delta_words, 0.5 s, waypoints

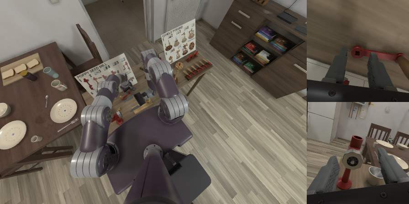R -184 712 244, -83 1 -56, -50 -46 73, 70. L -236 875 447, -1 100 -1, -68 -1 -74, 38. Base. Camera 911, 0 93 36, 100 0 0

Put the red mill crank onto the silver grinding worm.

R right 0 tipaway 0 L down 18 tipaway 0 close 38 B501500500
